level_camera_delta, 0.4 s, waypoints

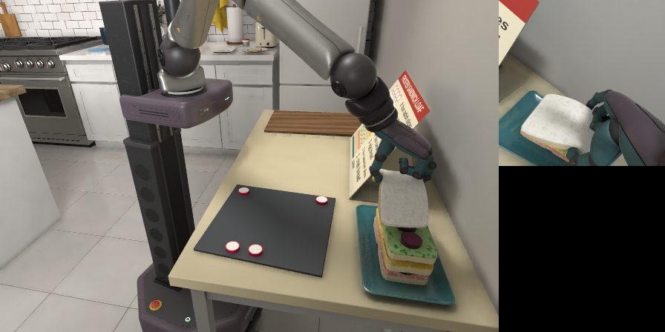R 285 348 565, -1 100 0, 98 1 -21, 41, tips 15 9 118, 15 86 120, 6 43 72, -10 40 64, -21 39 58. Base. Camera 522, -2 47 88, 100 4 0

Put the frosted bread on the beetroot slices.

R517553482499499499499t500501500i500500501m500500500r500500501l500500500 B500499500
